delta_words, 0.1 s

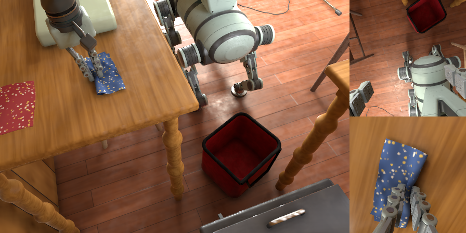R -226 496 490, 5 100 3, -88 6 -46, 11. L 371 343 827, 0 100 0, -94 0 -33, 116. Camera 1276, -4 82 57, 100 4 0

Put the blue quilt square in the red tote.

R right 1 down 2 tipaway 0 close 6 L right 0
